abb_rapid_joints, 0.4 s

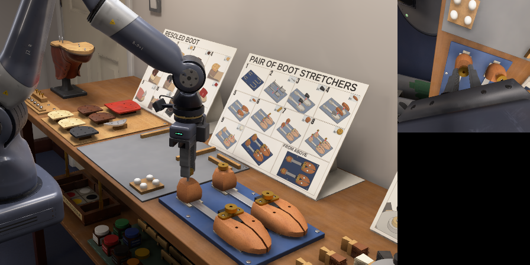R joints 38 32 94 0 54 -159, 392 -257 85, 0 0 -100, 85 52 -1, 23. Torso joints 456. Base. Camera -248 -1079 577, 59 72 -36, 78 -63 2
MoveAbsJ [37.6,31.9,94.4,-0.5,53.8,-158.9], vmax, fine, tool0;
g_MoveTo 23.1;
Set_torso [455.9];
Set_base [0.0,0.0,0.0];

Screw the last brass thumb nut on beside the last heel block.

MoveAbsJ [37.5,32.7,95.0,-0.6,52.0,-158.7], vmax, fine, tool0;
g_MoveTo 0.0;
